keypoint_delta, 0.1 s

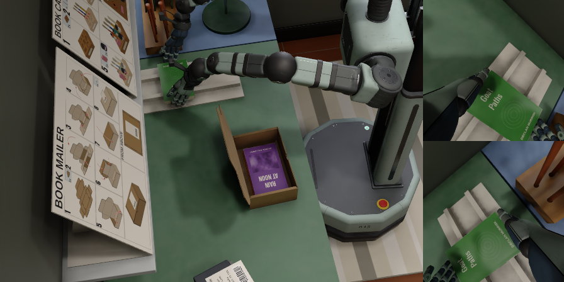R -239 1559 1383, -3 44 -90, -40 82 41, 25, tips 47 87 63, 22 120 81, 3 128 86, -15 122 82. L -221 1559 1300, -34 45 83, 23 -81 53, 25, tips 46 -87 63, 23 -121 81, 3 -128 86, -15 -122 82. Base. Camera 1653, -6 83 55, 100 7 0

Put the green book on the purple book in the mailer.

R504501487497504502501496499t500499500m500500500r500500500 L498501513501496502498504497t500500500m500500500r501501501 B500500500
